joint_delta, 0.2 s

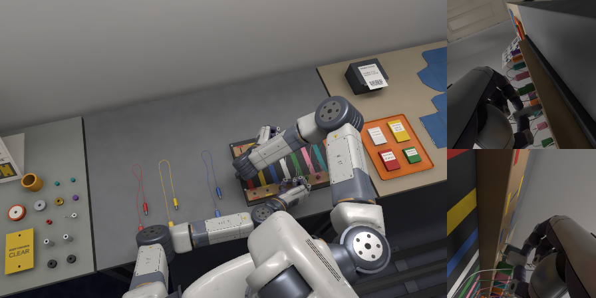R joints 88 25 -135 102 34 -106 72, 521 -312 867, -6 -92 -39, 100 -5 -3, 4, tips 18 33 106, 18 60 108, 7 44 67, -10 41 60, -22 41 53. L joints 40 -1 -96 95 -25 -37 -5, 369 -293 864, 84 -42 -34, 42 90 -7, 2, tips 18 -34 107, 18 -57 107, 7 -44 66, -10 -42 59, -21 -40 53. Torso joints 708. Base. Camera 44 86 1936, 43 -16 -89, -34 -94 0

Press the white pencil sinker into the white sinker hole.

R500500500499500501500497t500502499i500497499m500500500r500500500l501500500 L501500500501501499499498t500496498i500503499m500500500r500500500l500500500 B500500500
